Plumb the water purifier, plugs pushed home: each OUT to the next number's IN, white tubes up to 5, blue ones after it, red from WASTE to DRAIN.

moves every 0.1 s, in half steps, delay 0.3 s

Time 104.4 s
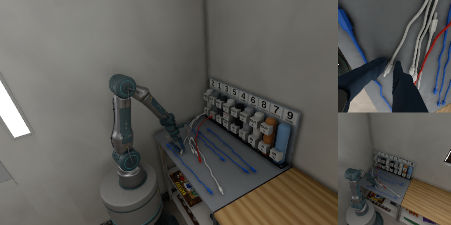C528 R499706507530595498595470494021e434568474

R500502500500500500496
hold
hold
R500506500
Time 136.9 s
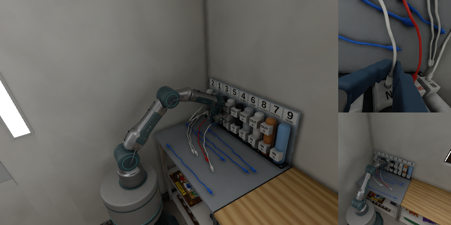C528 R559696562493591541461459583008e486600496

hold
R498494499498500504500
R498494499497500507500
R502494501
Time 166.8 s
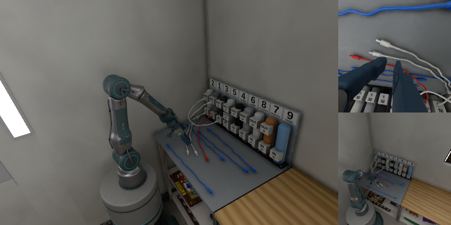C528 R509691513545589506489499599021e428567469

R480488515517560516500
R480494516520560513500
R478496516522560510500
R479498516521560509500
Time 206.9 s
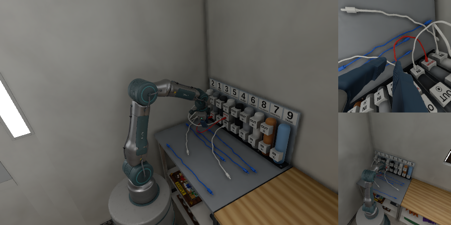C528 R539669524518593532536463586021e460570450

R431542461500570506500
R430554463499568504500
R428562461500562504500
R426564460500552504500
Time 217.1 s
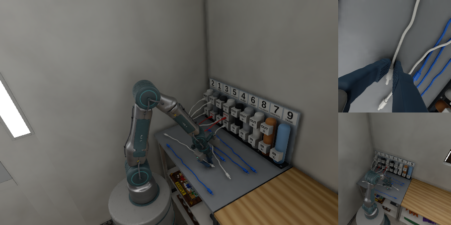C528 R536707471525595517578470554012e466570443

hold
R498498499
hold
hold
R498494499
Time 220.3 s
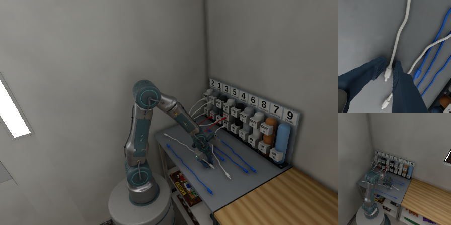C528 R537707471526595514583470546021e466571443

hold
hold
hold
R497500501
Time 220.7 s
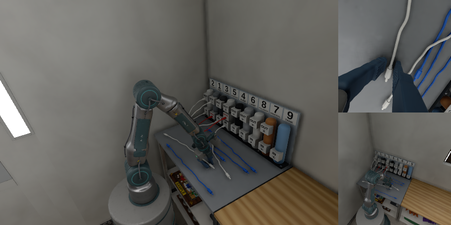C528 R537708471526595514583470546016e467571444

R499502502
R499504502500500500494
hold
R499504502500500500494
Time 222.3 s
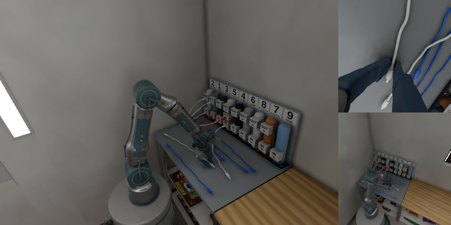C528 R537706472526595515583470547012e465570443

R537436565504440495500
R539448568504434496500
R539462569505434496500
R537478569505434497500
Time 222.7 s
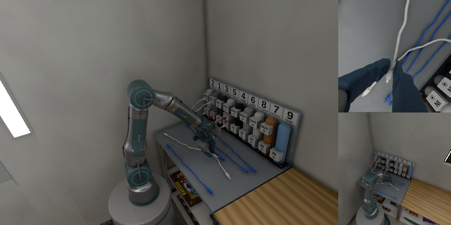C528 R542693480524595521567468567012e461569442

R537490567507434497500
R537496566507434496500
R536498565508436497500
R536502568506438498500
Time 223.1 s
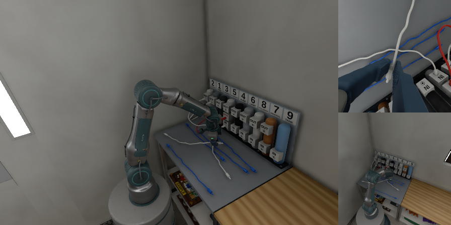C528 R551685494513594532528465590012e469572446

R538508568506442498500
R540518565506456499500
R542528559504470501500
R538534548502484501500
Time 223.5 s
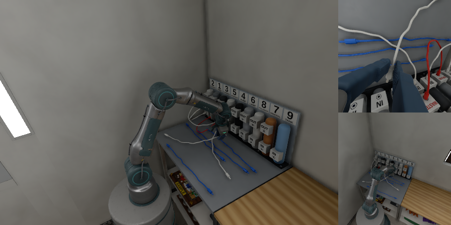C528 R559685508498592539484462591012e484579452

R534534533
R523522517
R515510507
hold
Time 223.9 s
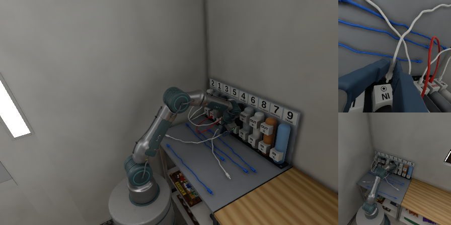C528 R568690521487591538462460583012e498591461

R502498501
R498498499501500498500
R498498499
hold
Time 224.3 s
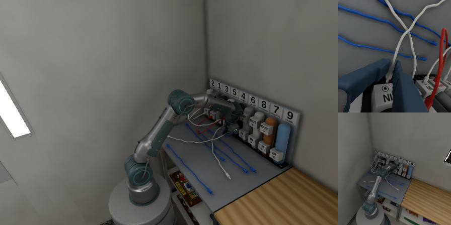C528 R572694523487591539462459583012e502595463

hold
hold
hold
hold
R509496504
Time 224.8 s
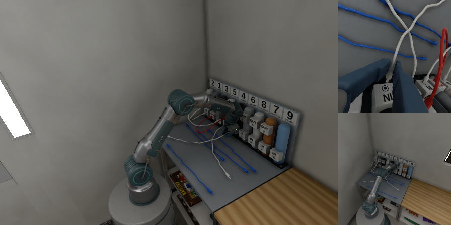C528 R572694524488591539462459583012e502594463

R520496509
R520498509
R513496506501500498500
R509494504
R509496504
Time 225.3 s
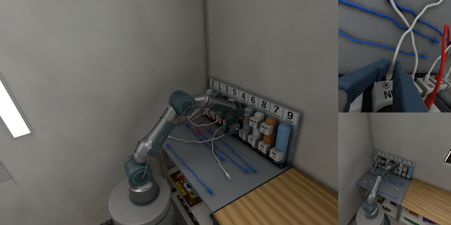C528 R575694525488591539462459583012e503596464

R511498505
R511498505
hold
hold
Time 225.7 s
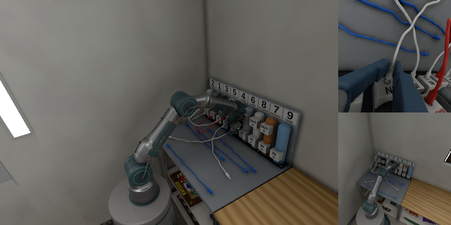C528 R577693526489591539462459583012e505598464

hold
hold
R504496500
hold
hold
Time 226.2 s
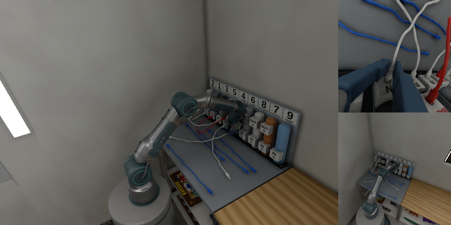C528 R578693526488591539462459583012e506599465

R503496499501500498507
R499496497
hold
R496496498
R490498498501502498500
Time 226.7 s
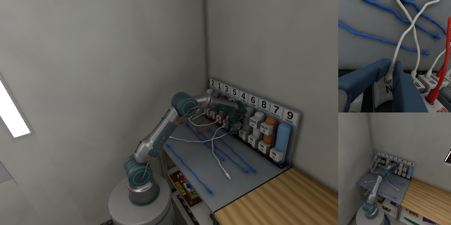C528 R578693526488591539461459583012e506599465

R484502497502504496500
R479504497502504495500
R480506496502502494500
R488504493
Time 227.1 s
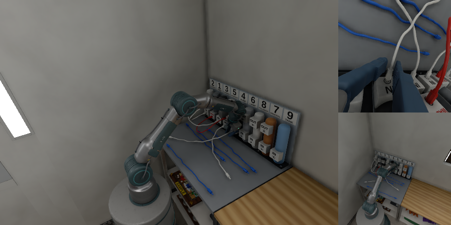C528 R577694526490591540462459583019e505598464

R497502492501500498500
R506500496
R510498502
hold
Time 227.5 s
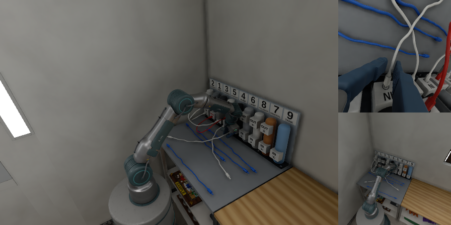C528 R574695525493591541462459583019e502594463

R502498501
hold
R498498499500500500487
hold
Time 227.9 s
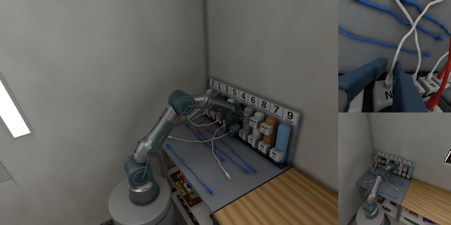C528 R576695525493591541461459583019e503595463

hold
hold
hold
hold
R500496500501500498497
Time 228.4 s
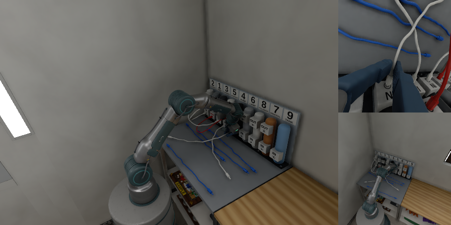C528 R575695525493591541462459583007e503595463

hold
hold
hold
hold
hold
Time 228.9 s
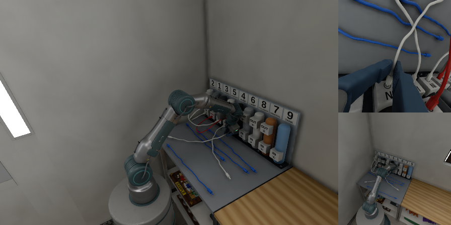C528 R575695525493591541461459583007e503595463

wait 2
R499494497497498507500
R499490497494496515500
R504492500495496511500
R511496505
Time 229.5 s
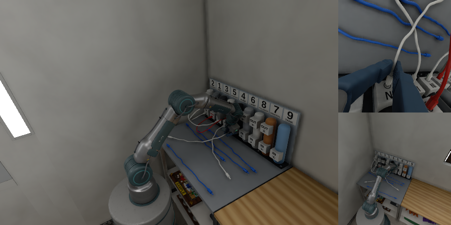C528 R575695525493591541462459583007e503595463

R516498507
R520498509
R524498511
R527498512
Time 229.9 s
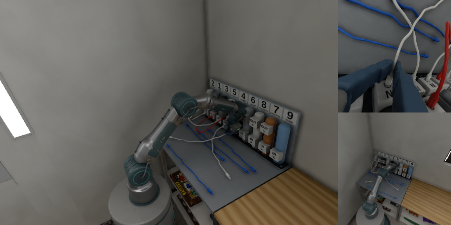C528 R576694525486591538462459583007e506599465

hold
hold
R507496503
R496496498
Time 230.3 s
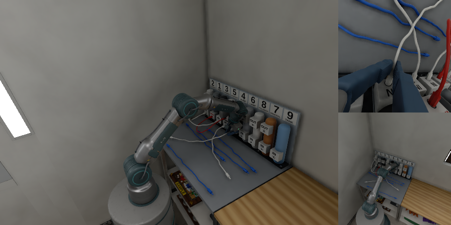C528 R577695526485591538462459583006e508601465

R495496498
hold
hold
hold
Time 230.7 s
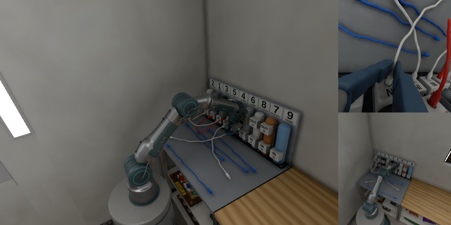C528 R577695526486591538462459583006e507600465

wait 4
R497496497500500500514
R498496499
hold
hold
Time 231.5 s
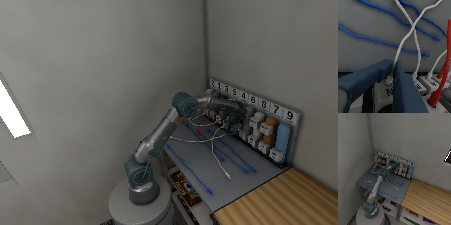C528 R577695526486591538462459583006e506599465

R500492496
R497486492
R491472485
R483462479
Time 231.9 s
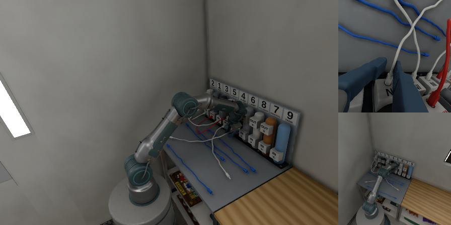C528 R577694526486591538462459583021e506599465

R468452475500496500500
R451448476500490500500
R433440492498474499500
R419436508496460500500
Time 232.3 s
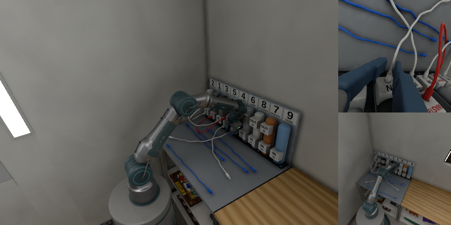C528 R575690523486591539462459583021e504596463

R409432525496448500500
R401432533496440499500
R397430538494434498500
R398432539496434499500
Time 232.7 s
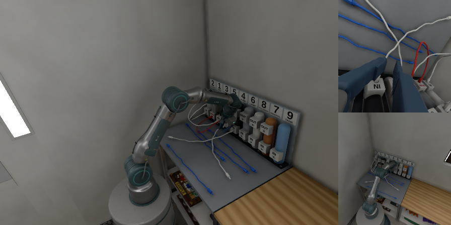C528 R563678521481592535449461576021e494588460

R399434540496434498500
R399438537496434498500
R399446539497432497500
R399460538497434497500
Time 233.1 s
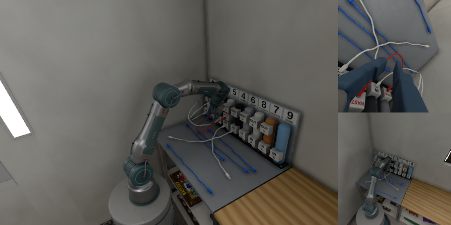C528 R542664528471593520420464548021e485583465

R399480538499436496500
R398492538500440498500
R399502538500450498500
R406506537500464498500
